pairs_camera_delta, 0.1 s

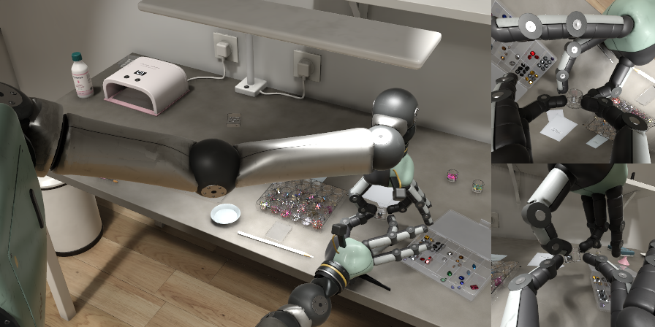R 261 108 1124, 63 -61 47, 71 21 -67, 28, tips 0 -24 145, 23 103 129, 0 22 146, -23 103 129. L 266 95 1120, 5 80 60, -100 1 7, 18, tips 0 20 130, 23 -85 142, 0 -16 131, -23 -90 139. Camera 860, -4 -80 -60

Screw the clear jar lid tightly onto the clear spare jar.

R: position x=+0 y=+1 z=+0 rotation rx=+0.1 ry=-0.1 rz=+0.1 grip=-1 thumb thumb_x=+0 thumb_y=+1 thumb_z=+0 index index_x=+0 index_y=+0 index_z=+0 middle middle_x=+0 middle_y=-1 middle_z=+0 ring ring_x=+0 ring_y=+0 ring_z=+0 | L: position x=+0 y=+0 z=+0 grip=-15 thumb thumb_x=+0 thumb_y=-4 thumb_z=-2 index index_x=+0 index_y=+1 index_z=+1 middle middle_x=+0 middle_y=+5 middle_z=-2 ring ring_x=+0 ring_y=-1 ring_z=-1
